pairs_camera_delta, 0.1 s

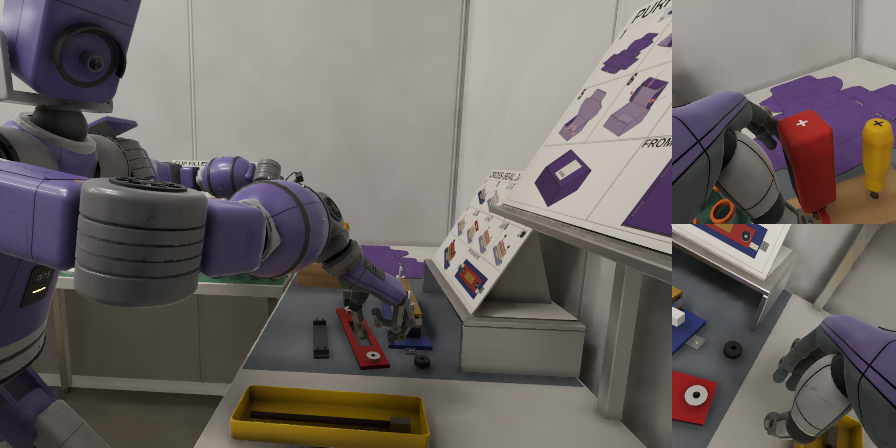R 70 179 661, -1 95 32, 100 3 -5, 31, tips 14 24 124, 23 69 125, 6 69 125, -10 40 66. L -81 5 1219, 39 89 24, -14 31 -94, 79, tips 15 0 124, 24 -94 125, 6 -94 125, -10 -40 66. Base. Camera 382, 2 -99 -16

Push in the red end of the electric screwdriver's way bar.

R: position x=+0 y=+0 z=+0 grip=+1 thumb thumb_x=+0 thumb_y=+0 thumb_z=+0 index index_x=+0 index_y=+0 index_z=+0 middle middle_x=+0 middle_y=+0 middle_z=+0 ring ring_x=+0 ring_y=+0 ring_z=+0 | L: position x=-2 y=+17 z=+1 rotation rx=+2.4 ry=+4.9 rz=-8.0 grip=-1 thumb thumb_x=+0 thumb_y=+0 thumb_z=+0 middle middle_x=+0 middle_y=+0 middle_z=+0 ring ring_x=+0 ring_y=+0 ring_z=+0 | base forward=+0 left=+0 turn_left=+0.0
